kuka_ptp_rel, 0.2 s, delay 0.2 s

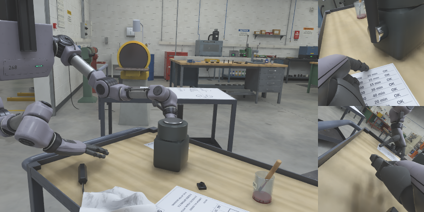R joints 33 0 80 48 -95 -65, 585 -118 838, 5 22 -97, 22 95 22, 28, tips 55 104 74, 30 141 101, 5 153 102, -20 145 97, -44 120 88. L joints 52 6 45 33 -69 -8, 714 236 845, -13 -40 -91, -99 15 7, 86, tips 16 18 121, 28 -122 116, 5 -44 75, -11 -40 66, -27 -38 60. Torso joints 409. Base. Camera 1282 -643 1267, -56 80 -23, 81 58 3

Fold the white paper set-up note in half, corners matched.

R: GRIP(28.5)
L: PTP_REL {A1 -4.30, A2 -1.56, A3 7.60, A4 -1.90, A5 -2.32, A6 2.70}
L: GRIP(86.0)
